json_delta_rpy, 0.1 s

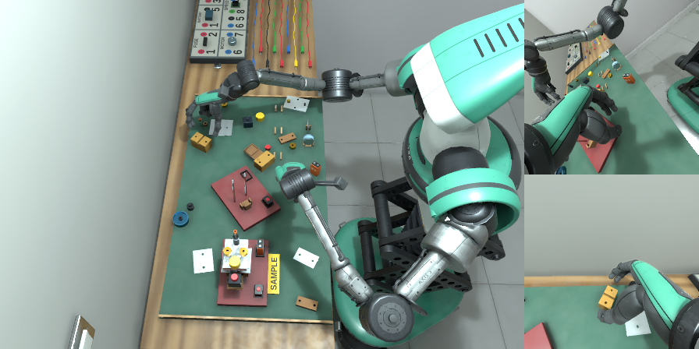R 691 -154 107, 18 39 -90, 91 -42 0, 66, tips 15 6 124, 23 87 125, 6 87 125, -10 40 67, -21 39 60. L 425 67 111, 1 0 -100, -3 100 0, 27, tips 15 -26 125, 23 -68 126, 6 -67 125, -10 -40 66, -21 -39 59. Base. Camera 497 733 1157, 1 -57 -82, -100 -2 0

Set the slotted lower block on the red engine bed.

{"right": {"position": {"x": 3.3, "y": -2.9, "z": -8.5}, "rotation": {"roll": 0.6, "pitch": -0.3, "yaw": -1.5}}, "left": {"position": {"x": -8.4, "y": 1.8, "z": 2.6}, "rotation": {"roll": 0.2, "pitch": 0.1, "yaw": 6.2}}}
